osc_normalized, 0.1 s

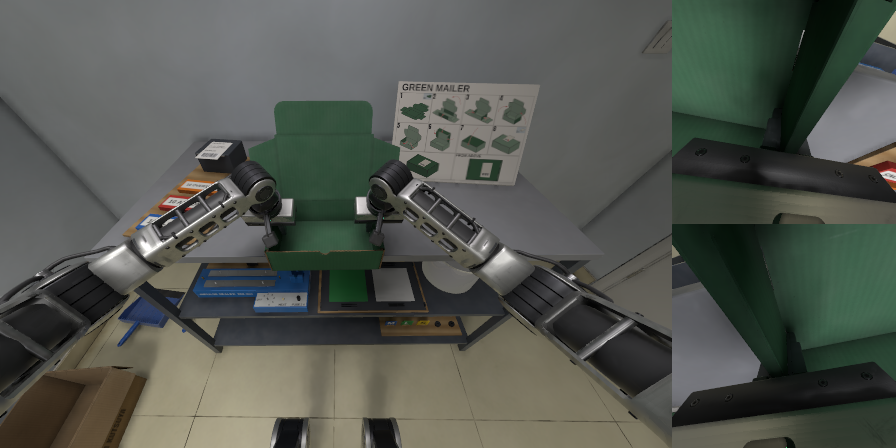R 530 -97 20, 34 1 -94, -2 100 1, 10. L 521 148 19, 32 0 -95, -1 100 0, 9. Base. Head 0 46. Camera 117 0 453, 70 0 -71, 0 -100 0

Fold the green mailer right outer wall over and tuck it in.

[0.000, 0.000, 0.000, 0.000, 0.000, 0.000, 0.86, 0.000, 0.000, 0.000, 0.000, 0.000, 0.000, 0.92, 0.000, 0.000, 0.000, 0.000, 0.000]
